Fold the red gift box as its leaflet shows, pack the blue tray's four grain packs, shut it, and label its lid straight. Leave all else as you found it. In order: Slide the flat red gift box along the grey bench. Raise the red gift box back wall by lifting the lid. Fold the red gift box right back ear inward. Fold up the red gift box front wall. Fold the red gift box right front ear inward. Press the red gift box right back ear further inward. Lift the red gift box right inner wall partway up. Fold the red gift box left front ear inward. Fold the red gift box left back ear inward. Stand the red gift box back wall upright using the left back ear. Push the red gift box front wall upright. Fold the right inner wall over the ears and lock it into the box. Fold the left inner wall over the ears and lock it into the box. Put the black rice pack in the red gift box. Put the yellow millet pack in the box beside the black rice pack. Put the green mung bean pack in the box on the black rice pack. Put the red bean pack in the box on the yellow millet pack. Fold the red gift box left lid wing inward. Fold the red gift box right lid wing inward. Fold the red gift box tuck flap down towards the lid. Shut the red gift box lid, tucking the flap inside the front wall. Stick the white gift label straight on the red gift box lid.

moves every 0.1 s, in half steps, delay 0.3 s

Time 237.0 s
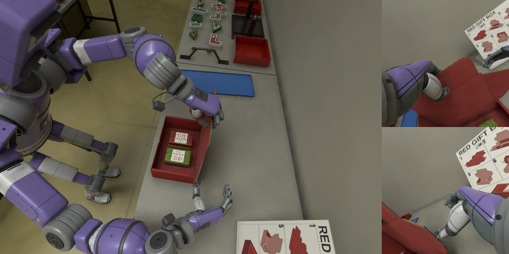C557 R525647292518531593598500481073t515503625i521591625m504591626r488591621e423656266 L520623333517598497403518515000t516455620i521443623m504442623r487441622e459603405

R492500501 L500516500t503480491m501507498
R478500509e478512483 L502518501i500515494
R464500520 L502520501
R458498536t500498499
R459498550t499496499
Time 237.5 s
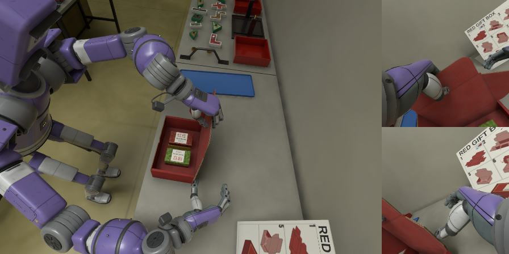C557 R523647293518531593598500481072t515504625i521591625m504591626r488591621e421658265 L520623333519598496403519516000t516455620i520443623m504443624r488442622e459603405

R474500561500502500500t499493499
R490500565501506498500t500492499
R509500567501506498500t501493500
R525502562500506500500t501495500
R539502548
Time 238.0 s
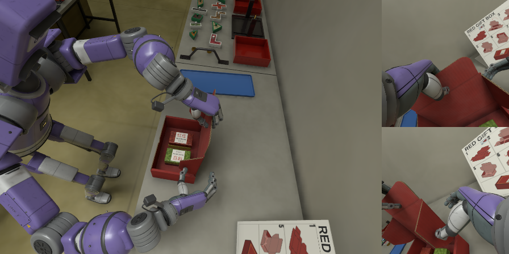C557 R514646304520531593598500479071t514504624i521591625m504591626r488591621e413664261 L520623333519598496403519516000t516455621i520443624m504443624r488442622e459604406

R543504536t502500500
R539502522t502502501
R527502513t502503501
R515502507t502504501
Rt502505500 Lt503482491i500516493m500508496r500505498
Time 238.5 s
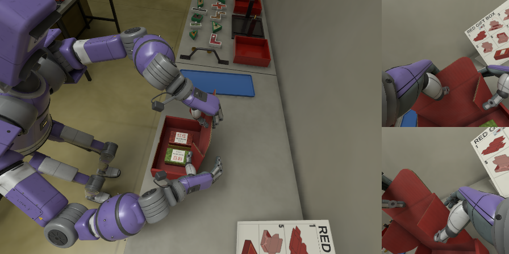C557 R521647317522531592597500476078t514498624i521591625m504591626r488591621e418665268 L520623333519598496403519516000t516454621i520443624m504442624r488442622e459604405

Rt501505500
Rt501505500
Rt501505501
R504500498t501505501
hold
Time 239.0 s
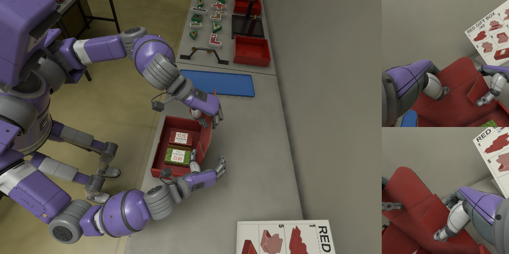C557 R523647318523531592597500476076t515500624i521591625m504591626r488591621e421664270 L520623333519598496403519516000t516455621i521443624m504443624r487442622e459604405

hold
Rt500504500
hold
hold
hold
